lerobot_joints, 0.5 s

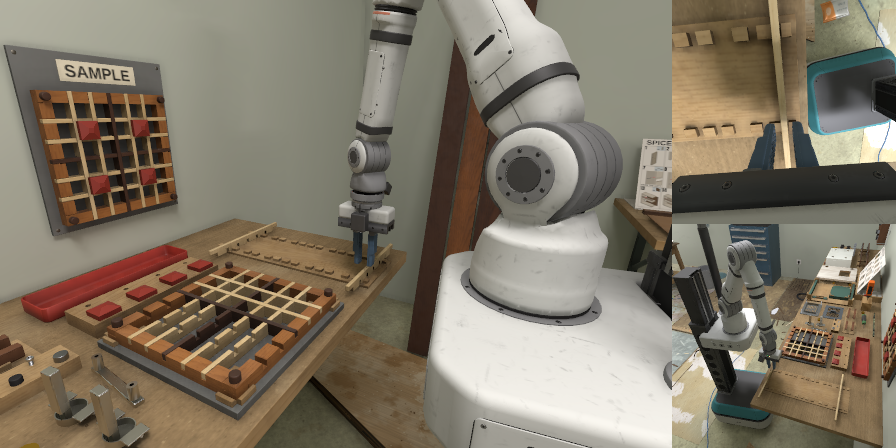R joints 37 29 138 1 13 60, 337 -207 49, 0 0 -100, -99 14 0, 19. Torso joints 530. Base. Camera 163 481 361, 31 -90 -31, -94 -33 1
{"j1.pos": 36.9, "j2.pos": 29.0, "j3.pos": 138.3, "j4.pos": 1.0, "j5.pos": 12.6, "j6.pos": 60.0, "grip.pos": 17, "t1.pos": 529.8, "forward.pos": 0.0, "left.pos": 0.0, "turn_left.pos": 0.0}

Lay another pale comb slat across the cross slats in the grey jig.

{"j1.pos": 40.8, "j2.pos": 34.9, "j3.pos": 135.3, "j4.pos": -2.2, "j5.pos": 9.5, "j6.pos": 59.2, "grip.pos": 17, "t1.pos": 529.8, "forward.pos": 0.0, "left.pos": 0.0, "turn_left.pos": 0.0}
